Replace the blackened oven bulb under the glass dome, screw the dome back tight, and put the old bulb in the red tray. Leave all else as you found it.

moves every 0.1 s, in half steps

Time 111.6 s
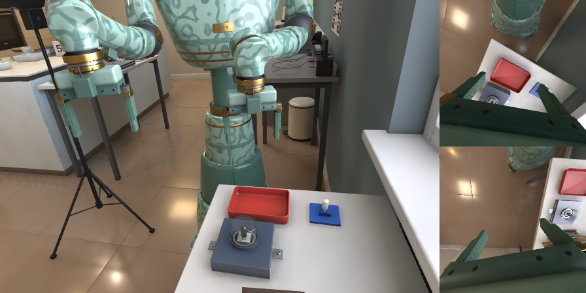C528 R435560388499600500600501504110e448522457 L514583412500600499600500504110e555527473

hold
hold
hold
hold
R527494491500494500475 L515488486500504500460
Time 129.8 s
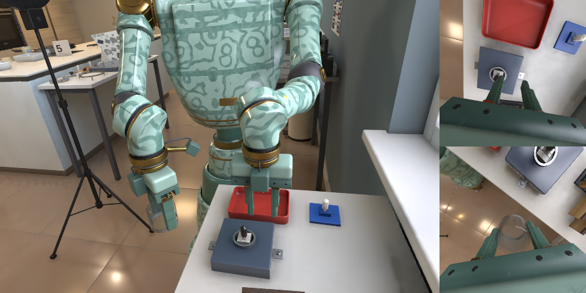C528 R458603367501600500557499418057e432562433 L511602366501600501597500476036e548550428

R422498506501512502500 L444516491
R453500504501508502500 L472518494
L489510497
R496498500 L497502499
hold
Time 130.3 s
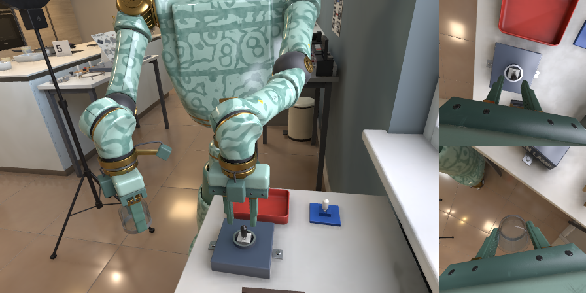C528 R447603367500600500551500414057e426563435 L502605364500600500597500476036e540545425

L501500502
hold
hold
hold
L503518501
L505536502
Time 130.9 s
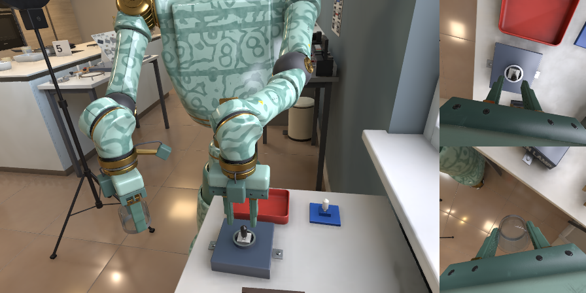C528 R447602367500600500551500414057e426563435 L503606364500600500597500476036e540545426

L505542502
L503536501
L501520502
hold
L501500502
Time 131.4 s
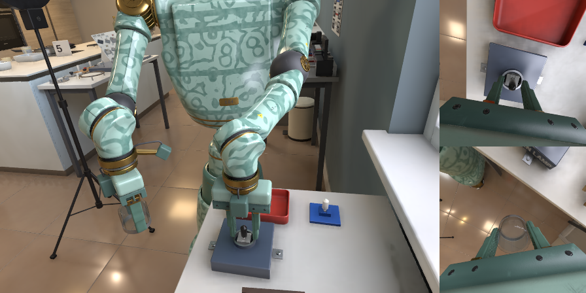C528 R447603367500600500551500414057e426563435 L503614364500600500597500476036e539544426

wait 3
L498498501
hold
L498498501
hold
hold
